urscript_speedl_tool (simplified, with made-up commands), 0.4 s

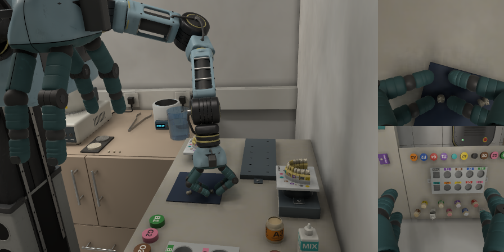R -127 114 332, 0 100 0, 23 0 97, 112, tips 19 -66 131, 19 66 131, -19 66 131, -19 -66 131. L 23 480 738, 1 97 -23, -100 0 -5, 15, tips 19 16 109, 19 -15 109, -19 -15 109, -19 15 109. Base. Camera 489, -3 36 93, 100 8 0

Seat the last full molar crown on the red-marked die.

right: speedl(in_tool([0.000, 0.000, 0.000, 0.00, 0.00, 0.00]), a=5)
right: rq_move(0)
right: set_thumb([0.000, 0.000, 0.000])
right: set_index([0.000, 0.000, 0.000])
right: set_middle([0.000, 0.000, 0.000])
right: set_ring([0.000, 0.000, 0.000])
left: speedl(in_tool([-0.001, 0.000, 0.004, 0.00, 0.00, 0.00]), a=5)
left: rq_move(221)
left: set_thumb([0.000, 0.000, 0.000])
left: set_index([0.000, 0.000, 0.000])
left: set_middle([0.000, 0.000, 0.000])
left: set_ring([0.000, 0.000, 0.000])
set_base([0.000, 0.000, 0.000])
